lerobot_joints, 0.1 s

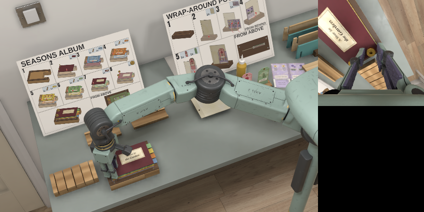R joints -41 101 -95 56 -78 92 -136, 465 618 77, 0 0 -100, -79 61 0, 28. Torso joints 618. Base. Camera -391 688 1337, 62 -19 -76, -39 -92 -9
{"j1.pos": -40.6, "j2.pos": 100.9, "j3.pos": -94.6, "j4.pos": 56.2, "j5.pos": -78.3, "j6.pos": 92.2, "j7.pos": -136.0, "grip.pos": 24, "t1.pos": 618.2, "forward.pos": 0.0, "left.pos": 0.0, "turn_left.pos": 0.0}

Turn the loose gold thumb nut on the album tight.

{"j1.pos": -40.6, "j2.pos": 100.3, "j3.pos": -93.5, "j4.pos": 56.1, "j5.pos": -79.3, "j6.pos": 92.8, "j7.pos": -158.8, "grip.pos": 11, "t1.pos": 618.2, "forward.pos": 0.0, "left.pos": 0.0, "turn_left.pos": 0.0}
